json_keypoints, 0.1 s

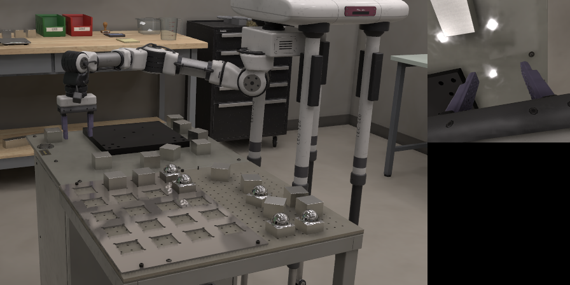R 866 0 86, -1 1 -100, 100 0 -1, 66. Base. Camera 1339 1790 619, -45 -85 -29, -89 46 4
{"arm": {"points": [866.7, -2.0, 206.0, 823.2, -0.5, 86.2, 908.8, -0.4, 85.7]}, "base": [0.0, 0.0, 0.000]}

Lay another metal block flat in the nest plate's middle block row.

{"arm": {"points": [872.9, -58.5, 204.9, 829.3, -57.3, 85.2, 914.9, -57.2, 84.6]}, "base": [-0.1, 0.1, 0.000]}
